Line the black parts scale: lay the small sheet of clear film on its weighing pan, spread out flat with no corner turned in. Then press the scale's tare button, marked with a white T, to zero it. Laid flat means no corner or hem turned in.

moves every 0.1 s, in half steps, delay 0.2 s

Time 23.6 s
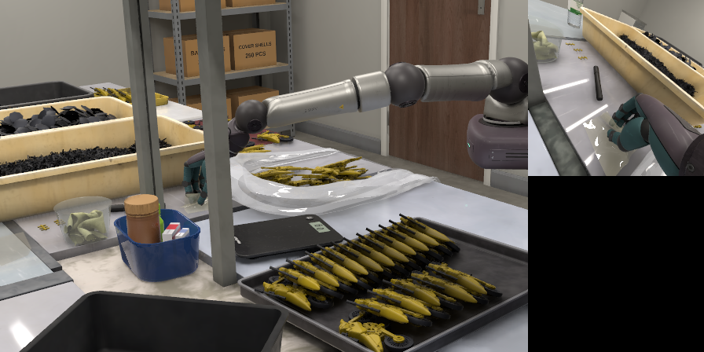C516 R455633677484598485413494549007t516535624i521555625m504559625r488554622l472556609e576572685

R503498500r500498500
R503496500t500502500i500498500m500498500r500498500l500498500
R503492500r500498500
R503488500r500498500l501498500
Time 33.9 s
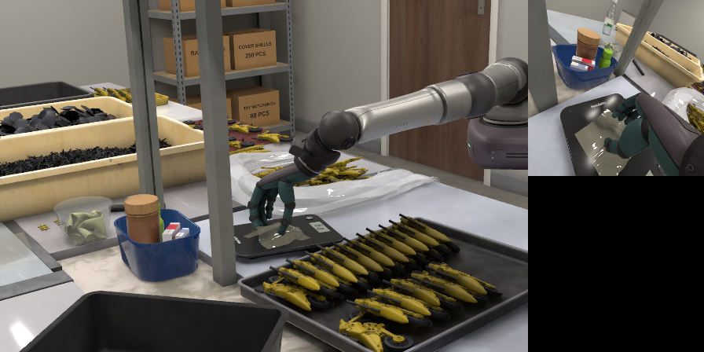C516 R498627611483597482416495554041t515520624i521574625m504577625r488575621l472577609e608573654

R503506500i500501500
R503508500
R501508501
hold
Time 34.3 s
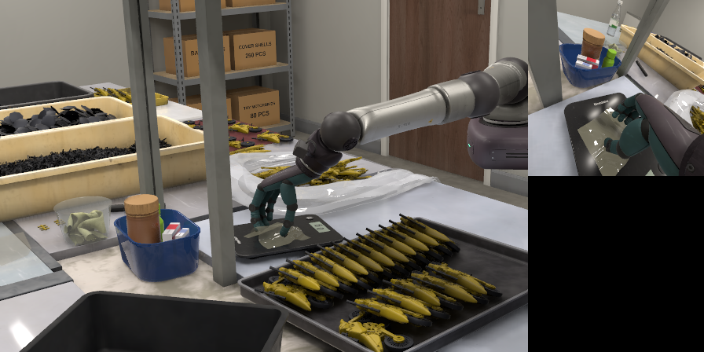C516 R499628610484597481414495551041t515519624i521575625m504575625r488575621l472577609e609573654

hold
R498504504t500492500i500507500m500508500r499508500l500507500
R497504506t500483500i500514500m500517500r499517500l500514499
R493504507499500499500t500481499i500512500m500518499r500518500
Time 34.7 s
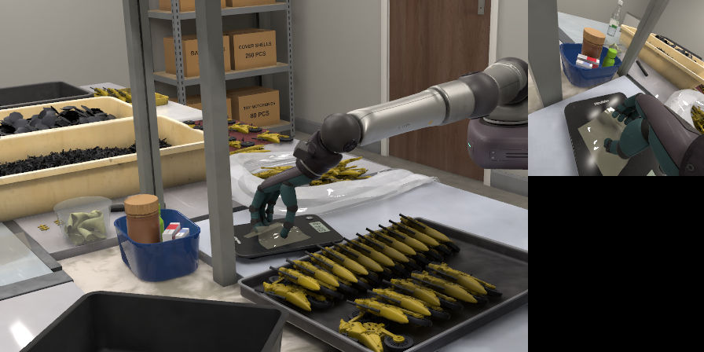C516 R499629610484597481414495551041t515519624i521575625m504575625r488575621l472577609e609574654

R493504507t500482499m500509500
R493504507t499487499m500499500r500501500
R493504507t499492499r500496500l500499501
R493504507t500506500i500498500m500499500r500492500l500496501
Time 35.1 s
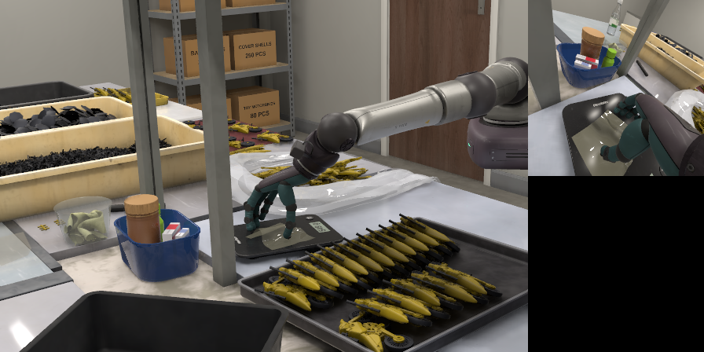C516 R497629611484597481414496551072t516503624i521588625m504593625r488593621l472591608e607574655

R491504508499500499500t500516501i500495500m500499500r500498500
R491504508t500521501i500492500m500499500r500495500l500497500
R491504508t500517500i500493500m500497500r500495500l500500499
R491504508t500510500i500495500m500496500r500493501l499499499
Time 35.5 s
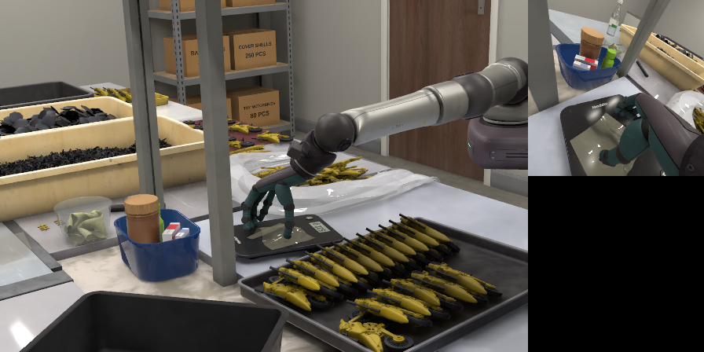C516 R496629612484597481414496551071t515502624i521586625m504589625r488588621l473586610e606574655

R491504508i500496500m500495501r500492501l499497498
Ri500496500m500495501r500492501l499496498
Rt499497500i500499500m500497500r500493500l500496498
R501506501t499498500i500499500m500498500r500494500l500497499
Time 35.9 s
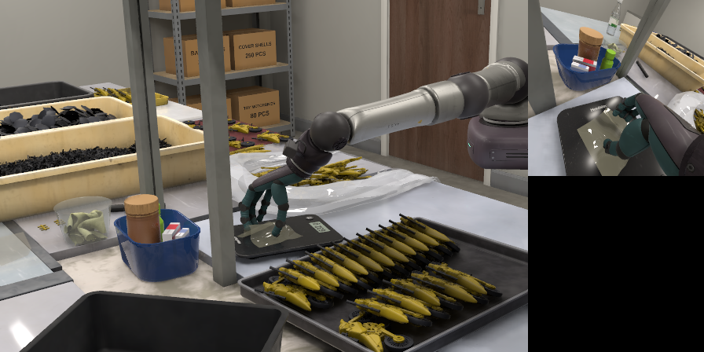C516 R494629613485597481414496551049t516518624i521579625m504585625r488581621l473581611e604574656

Rm500498500
Rl500498500
hold
Rt500499500i500501500m500501500r499498500l500501500
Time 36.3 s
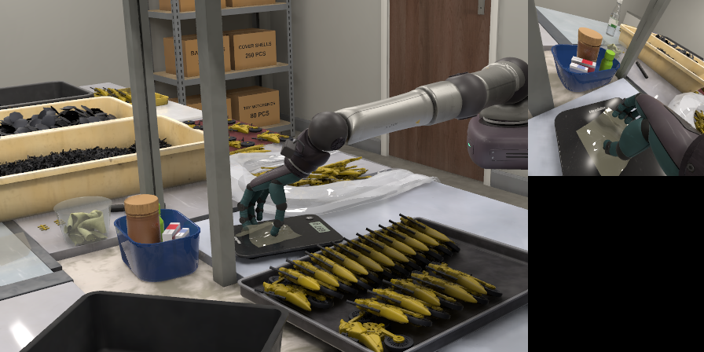C516 R493629614484597481414496551048t515516624i521577625m504581625r488577621l473576609e603574657

R509504497t500495500i500506500m500504500r499504501l500505501
R512504495t500490500i500512500m500508500r500510501l500512500
R512504495t500489500i500512500m500509500r500510501l500512499
R510504496r500512500
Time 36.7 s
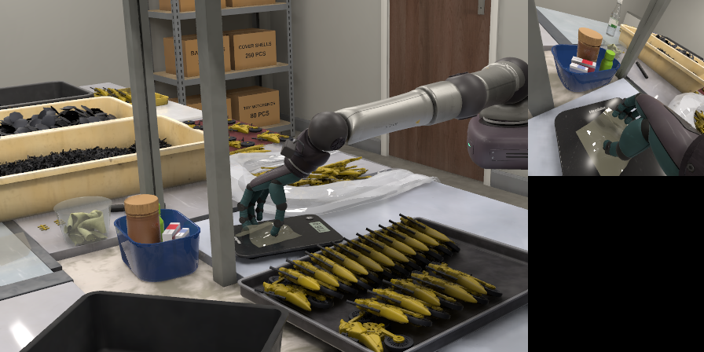C516 R493629613484597481414496550051t515515624i521578625m504582625r488578621l473577610e603574657

R509504497r500512499
R509504497r500511499
R510504499r499507499
R511504498t500498500r500499500
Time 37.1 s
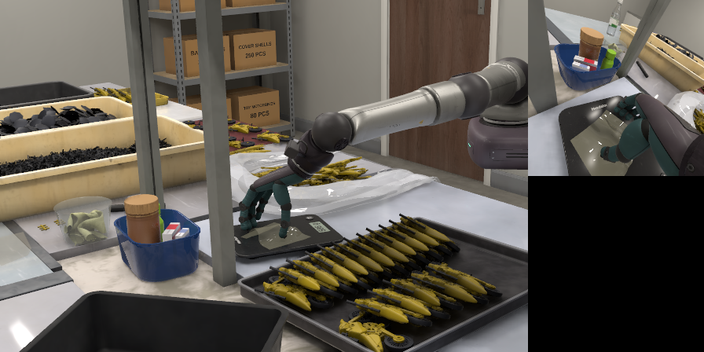C516 R495629612484597481414496551071t515504624i521590625m504590625r488590622l473589609e605574656

Rr500496501
Rt499497500
Rm499497501
R503504500r500497500
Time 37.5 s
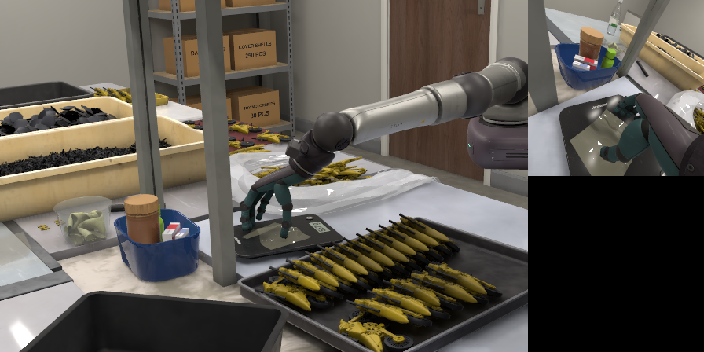C516 R496629612485597480414497551072t516505625i521590625m505592625r488593621l473589609e606574655

Rr500497500
Ri500499500m500499500r500495500
R503502500t500506500i500497500m500498500r500495500l500499501
R504490502t500512500i500494500m500497500
